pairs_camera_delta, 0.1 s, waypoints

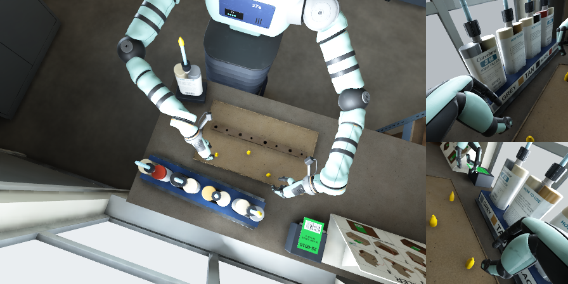R -7 36 970, 30 12 95, 27 94 -20, 14, tips 13 21 104, 13 58 105, 5 36 62. L 237 152 921, -34 -15 93, 70 -70 15, 13, tips 13 -21 104, 13 -58 105, 5 -36 62. Base. Camera 1061, 0 -21 -98

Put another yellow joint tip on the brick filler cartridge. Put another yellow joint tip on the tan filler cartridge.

R: position x=+9 y=+11 z=+32 rotation rx=-0.2 ry=-1.6 rz=-3.5 grip=+1 thumb thumb_x=+0 thumb_y=+0 thumb_z=+0 index index_x=+0 index_y=+0 index_z=-1 middle middle_x=+1 middle_y=+0 middle_z=+0 | L: position x=+8 y=-6 z=+58 rotation rx=+0.1 ry=+1.5 rz=+7.7 grip=-1 thumb thumb_x=+0 thumb_y=+0 thumb_z=+0 index index_x=+0 index_y=+1 index_z=+0 middle middle_x=+0 middle_y=+0 middle_z=-1 | base forward=+0 left=+0 turn_left=+0.0
